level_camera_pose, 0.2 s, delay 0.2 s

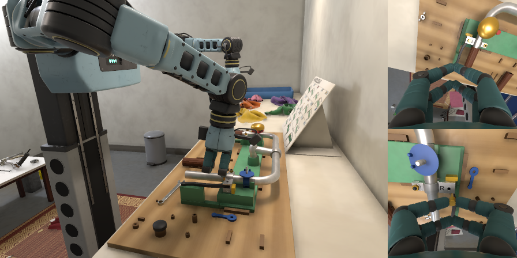R 39 274 543, -14 99 3, -25 -1 -97, 6, tips 19 -11 108, 19 12 108, -19 5 107, -19 -6 107. L 159 159 1042, 0 100 0, -5 0 -100, 0, tips 19 7 128, 19 -2 126, -19 -4 126, -19 6 127. Base. Camera 364, -2 26 96, 100 6 0
R510569386486599503475499403006t500500500i500500500m500500500r500500500 L540540511500600500495500400000t500500500i500500500m500500500r500500500 B500500500

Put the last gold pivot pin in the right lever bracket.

R511569388486599504469500405000t500505496i500491494m500492494r500507495 Lt500504502i500495502m500495502r500505502
